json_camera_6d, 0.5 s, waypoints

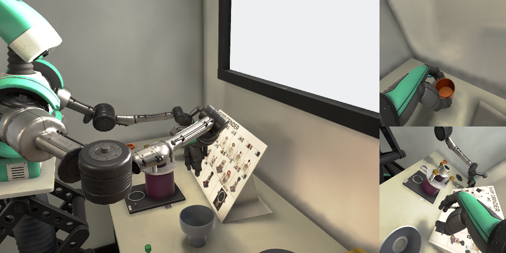R 14 135 929, 2 94 34, -37 -31 87, 30, tips 15 24 124, 24 69 125, 6 70 125, -10 40 66, -22 39 59. L 92 71 1459, 50 86 14, -32 33 -89, 48, tips 16 -15 124, 24 -77 125, 7 -78 125, -10 -43 56, -22 -41 51. Base. Camera 651, -2 -94 -35
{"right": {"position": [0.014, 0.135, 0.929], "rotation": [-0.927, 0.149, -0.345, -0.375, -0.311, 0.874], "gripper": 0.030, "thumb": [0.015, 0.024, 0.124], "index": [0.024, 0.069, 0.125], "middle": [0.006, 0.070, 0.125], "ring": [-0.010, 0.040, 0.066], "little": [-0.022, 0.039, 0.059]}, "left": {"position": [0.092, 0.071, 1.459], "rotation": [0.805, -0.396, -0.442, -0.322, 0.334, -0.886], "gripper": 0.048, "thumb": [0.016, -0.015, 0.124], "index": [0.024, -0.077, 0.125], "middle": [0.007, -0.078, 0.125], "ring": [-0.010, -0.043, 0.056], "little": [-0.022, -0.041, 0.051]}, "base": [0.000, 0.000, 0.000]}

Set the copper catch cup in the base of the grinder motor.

{"right": {"position": [0.014, 0.134, 0.929], "rotation": [-0.927, 0.149, -0.345, -0.375, -0.310, 0.874], "gripper": 0.029, "thumb": [0.015, 0.024, 0.124], "index": [0.023, 0.069, 0.125], "middle": [0.006, 0.069, 0.125], "ring": [-0.010, 0.040, 0.066], "little": [-0.021, 0.039, 0.059]}, "left": {"position": [-0.010, 0.060, 1.403], "rotation": [0.804, -0.397, -0.442, -0.324, 0.332, -0.886], "gripper": 0.033, "thumb": [0.017, -0.037, 0.120], "index": [0.023, -0.065, 0.123], "middle": [0.006, -0.067, 0.122], "ring": [-0.010, -0.043, 0.055], "little": [-0.021, -0.041, 0.051]}, "base": [0.000, 0.000, 0.000]}
